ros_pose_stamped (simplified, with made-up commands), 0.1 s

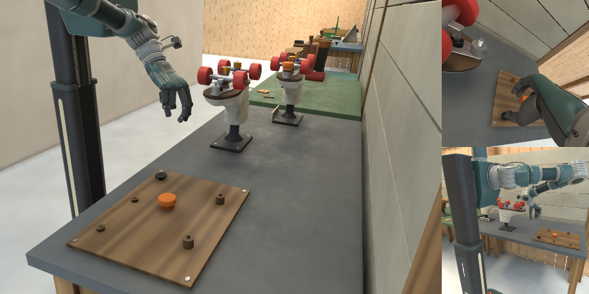R 414 -187 928, 3 0 -100, 94 -35 3, 40, tips 15 19 125, 23 75 125, 6 75 125, -10 40 66, -22 39 60. Base. Camera 814 -921 1199, -32 86 -40, 93 36 5
pose: {position: {x: 0.4143, y: -0.1867, z: 0.9280}, orientation: {x: 0.822, y: 0.569, z: 0.012, w: 0.009}}
gripper: {position: 0.0404}
thumb: {thumb_x: 0.0148, thumb_y: 0.0192, thumb_z: 0.1245}
index: {index_x: 0.0234, index_y: 0.0747, index_z: 0.1254}
middle: {middle_x: 0.0065, middle_y: 0.0746, middle_z: 0.1255}
ring: {ring_x: -0.0097, ring_y: 0.0402, ring_z: 0.0658}
little: {little_x: -0.0215, little_y: 0.0391, little_z: 0.0597}
base: {forward: 0.0000, left: 0.0000, turn_left: 0.000}

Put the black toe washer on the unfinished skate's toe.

pose: {position: {x: 0.4045, y: -0.2171, z: 0.8826}, orientation: {x: 0.763, y: 0.645, z: 0.019, w: 0.014}}
gripper: {position: 0.0402}
thumb: {thumb_x: 0.0149, thumb_y: 0.0190, thumb_z: 0.1246}
middle: {middle_x: 0.0065, middle_y: 0.0742, middle_z: 0.1254}
ring: {ring_x: -0.0097, ring_y: 0.0403, ring_z: 0.0659}
little: {little_x: -0.0213, little_y: 0.0391, little_z: 0.0598}
